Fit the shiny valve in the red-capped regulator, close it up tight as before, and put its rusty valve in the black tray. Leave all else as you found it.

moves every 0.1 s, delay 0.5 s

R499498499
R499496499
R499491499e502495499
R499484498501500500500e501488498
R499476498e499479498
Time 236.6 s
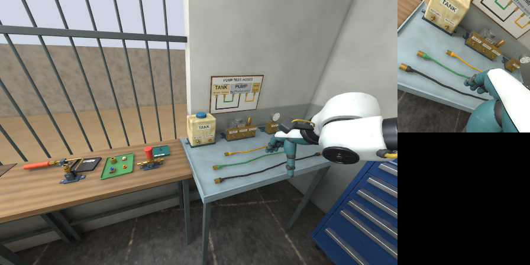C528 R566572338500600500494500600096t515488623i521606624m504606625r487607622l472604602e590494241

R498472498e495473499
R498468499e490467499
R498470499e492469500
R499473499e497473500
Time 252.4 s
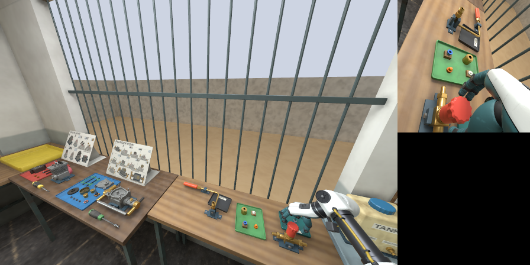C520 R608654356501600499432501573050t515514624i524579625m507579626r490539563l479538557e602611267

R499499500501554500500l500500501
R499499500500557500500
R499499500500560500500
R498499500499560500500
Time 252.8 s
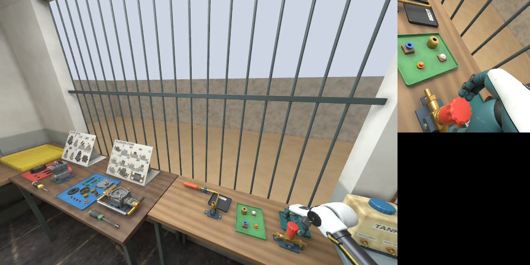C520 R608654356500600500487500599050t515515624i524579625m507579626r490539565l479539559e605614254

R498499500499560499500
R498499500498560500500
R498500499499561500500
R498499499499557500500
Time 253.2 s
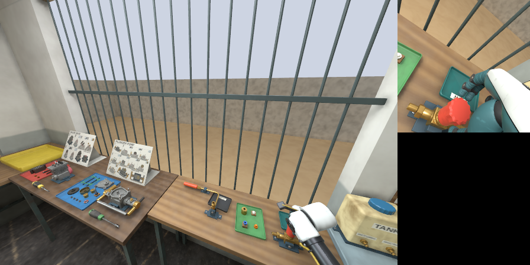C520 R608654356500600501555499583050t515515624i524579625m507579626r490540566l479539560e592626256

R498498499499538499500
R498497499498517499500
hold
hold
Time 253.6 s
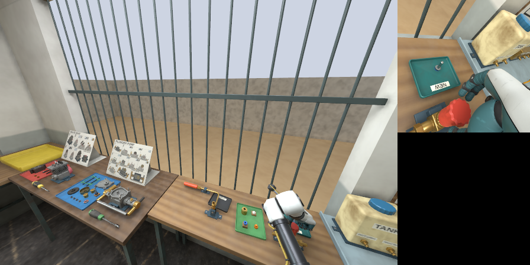C520 R608654356500600501598500519049t515515624i524579625m507579626r490540566l479539560e572632273

hold
Rt500505500i500495500m500495500
hold
Ri500495500m500495500
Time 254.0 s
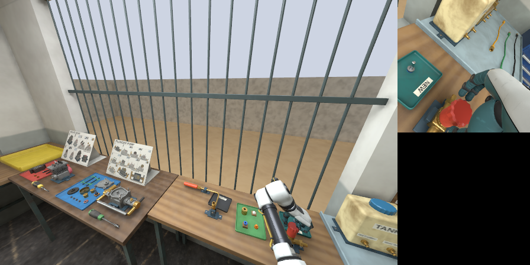C521 R608654356501600500597499475049t515515624i524579625m507579626r490540566l479539560e564626285

Rt500504500i500495500m500495500
Rt500504500i500495500m500495500
Rt500499500i500495500m500494500
Rt500504500i500498500m500497499
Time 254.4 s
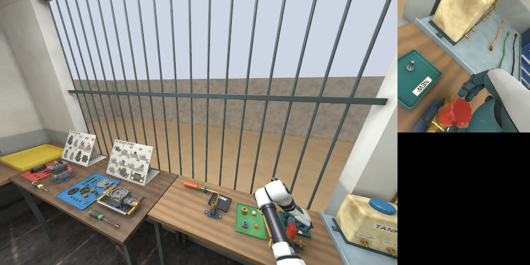C520 R608654356501600500597499475045t515517624i524577625m507577626r490540566l479539560e564625286

Rt501514498i499495499m500494498r500500497l500500498
Rt502523494i499491497m499491496l501500497
Rt502524494i499490497m499490496r500500497
R499498499500488500500t502524494i499487497m499487496r500500497l501501497
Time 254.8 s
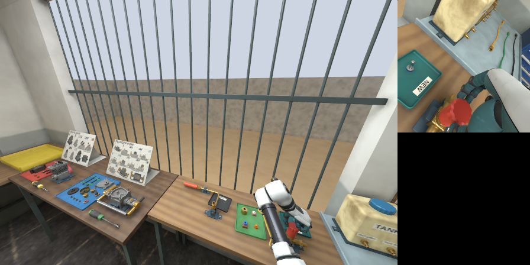C520 R608654356501600500597499475038t515519624i524572626m507572626r490540566l479539560e564625286

R500498498500466500500r500500497
R500497498500447500500t501523494r500500497l500500498
R500497498500439500500r500500497l500500498
R499497499500438500500
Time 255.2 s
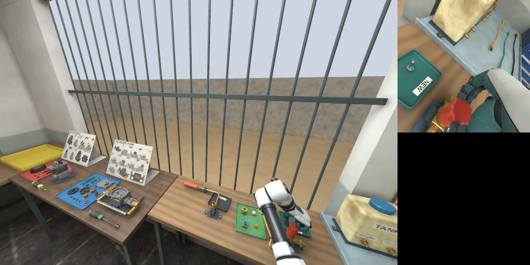C520 R608654356501600500597499475035t515521624i524571625m506571625r490540564l479539558e563625286

R499496499500437500500i498488497r500501497l500501498
R499496499500437500500
R499496498500439500500
R499496498500442501500t499524493m500489496r499501499l500501498
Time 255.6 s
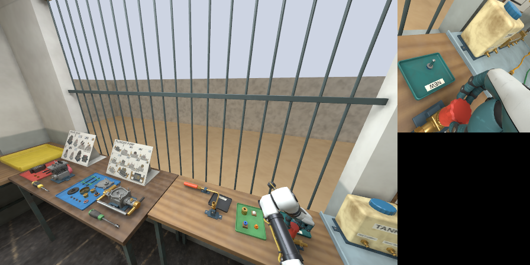C521 R608654356501600500597500522034t516521624i524570625m506570625r490540560l479540555e568630277

R499495498500446501500
R500495498500450501500
R500495499500452501500t499523494m500488496r500501499
R501495499500454501500
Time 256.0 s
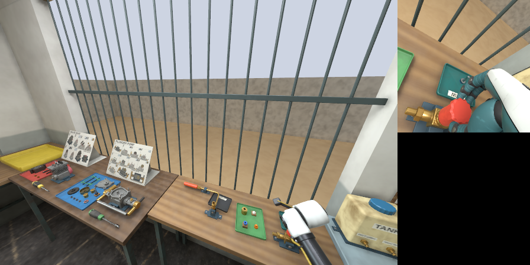C520 R608654356501600499550500587035t516521624i523570625m506570626r490541557l479540553e587629259

R501495499500454500500
R501495499500452500500
R501495499500451500500
R501495499500453500500
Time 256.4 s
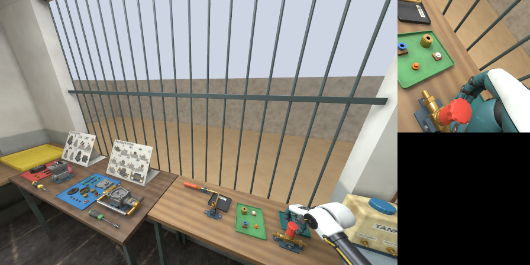C520 R607654356501600499481501598035t516522624i523571625m506571626r490542557l478541551e604615253

R501495499500456500500
R501496500499459500500
R500495499499466500500
R499495499499480499500
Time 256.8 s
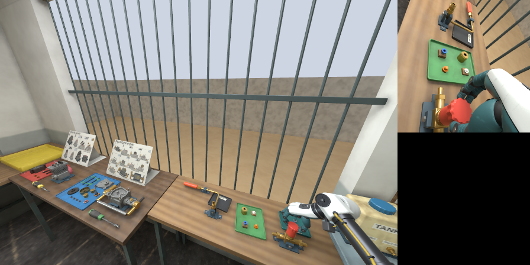C520 R607654356501600500427501569035t516521624i524571625m506571626r490542556l478541551e604611263

hold
hold
hold
R499497499500502500500t499513498i499492499m500492498
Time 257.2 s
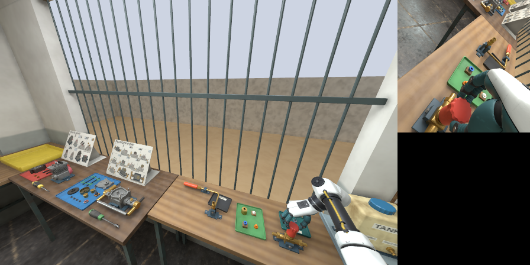C520 R608654356500600501402500519035t516522624i524572625m506572626r490542556l478541551e594606284

R499498499500504500500t500501500i500499500m500499500
R500499499500507500500t500498500i500502500m500502500
R500499499500511499500t500497500i500504500m500504500
R500499499500522499500t500493500i500508500m500507500r500499502l500499501
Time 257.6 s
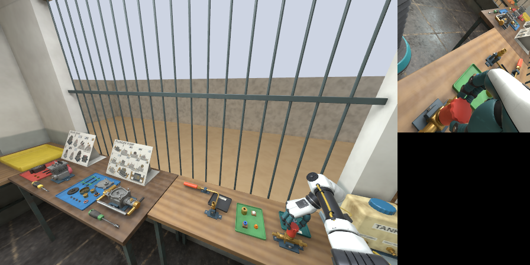C520 R608654356500600500400500507035t516522624i524571625m506572626r490542556l478541551e590602291

R499498498500534500500i500507499m500506499r500499504l500499503
R499498497500542500500t499497500i500504500m500503500l501498507
R498497497500546501500i499500500r500499506
R498498498501548501500i500499500m500499500l500500503
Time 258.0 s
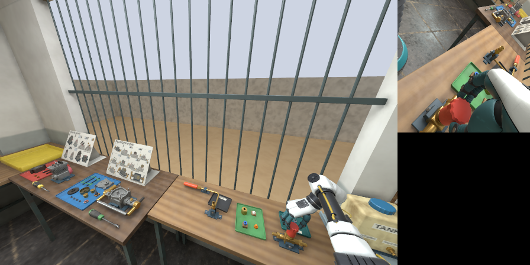C520 R608654356500600501401500513039t516520625i524573626m507574626r490542556l478541551e591603290

R498498499501549501500r500499504l500500502
R498498500501548501500r500500502l500500502
R498498500501547500500r500500502
R498498500501548500500
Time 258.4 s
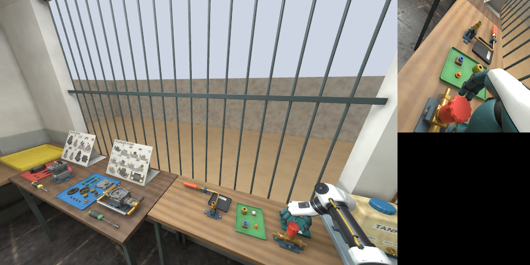C521 R608654356502600500412501548051t516514625i524580625m507579625r490541559l478540554e598610274

R498499500501548500500r500500501
R499499500501551500500
R499499500500556500500
R499499500500560500500
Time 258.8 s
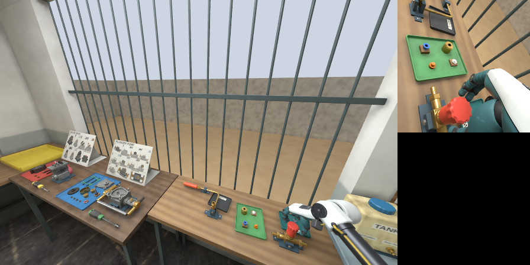C520 R608654356500600499465501594049t515515625i524579625m507579626r490540565l478539559e606612257

R498499500499561500500
R498500500499561499500
R498499500499561499500
R498499499499561500500
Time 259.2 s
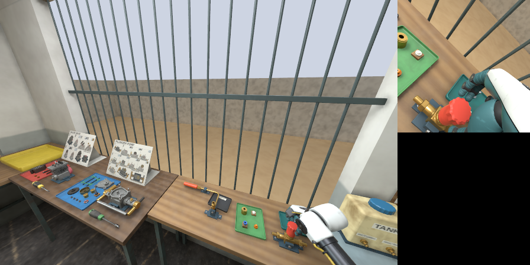C520 R608654356500600501529499596049t515515625i524579625m507579626r490540566l478539559e599621253

R498499499499561500500
R498498499498548500500
R498498499498526499500
hold
